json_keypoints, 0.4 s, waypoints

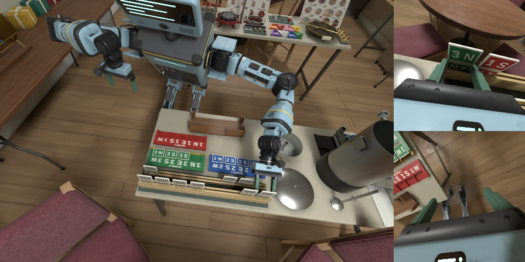R 409 -140 242, 0 0 -100, 0 -100 0, 110. L 629 596 90, 85 17 -50, 19 -98 0, 56. Base. Camera 923 343 833, -55 -12 -83, -30 95 6
{"right": {"points": [408.8, -140.4, 362.4, 408.8, -75.3, 242.4, 408.8, -205.3, 242.4]}, "left": {"points": [527.3, 576.0, 150.4, 636.3, 559.0, 89.9, 621.7, 633.5, 90.2]}, "base": [0.0, 0.0, 0.000]}

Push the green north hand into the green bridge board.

{"right": {"points": [408.7, -140.4, 362.4, 408.8, -75.4, 242.4, 408.8, -205.4, 242.4]}, "left": {"points": [524.3, 574.6, 199.6, 632.5, 561.6, 139.1, 619.4, 628.3, 139.4]}}
